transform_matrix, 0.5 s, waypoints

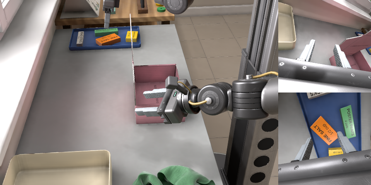R 425 -466 105, 16 -1 -99, -6 -100 0, 64. L 343 267 193, 76 -53 -38, -47 -85 25, 50. Base. Camera 426 1037 775, -7 -81 -58, -99 11 -3
right matrix: 0.985 -0.058 0.160 0.425 -0.058 -0.998 -0.009 -0.466 0.161 0.000 -0.987 0.105; gripper: 0.064
left matrix: 0.459 -0.466 0.756 0.343 0.013 -0.847 -0.531 0.267 0.888 0.254 -0.383 0.193; gripper: 0.050
base: 0.000 0.000 0.000

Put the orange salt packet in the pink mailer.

right matrix: 0.986 -0.058 0.159 0.426 -0.058 -0.998 -0.009 -0.466 0.160 0.000 -0.987 0.104
left matrix: 0.460 -0.465 0.756 0.345 0.014 -0.848 -0.530 0.267 0.888 0.255 -0.383 0.193
base: 0.000 0.000 0.003
